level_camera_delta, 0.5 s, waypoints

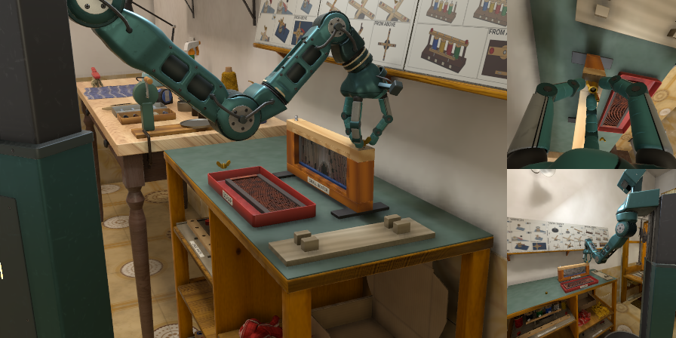R 224 312 1223, 0 100 0, -100 0 -5, 25, tips 0 -20 153, 19 11 152, -18 10 152. Base. Camera 481, -1 29 96, 100 3 0

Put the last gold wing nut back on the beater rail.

R500494500500500500515t500492500i506503500m493504500
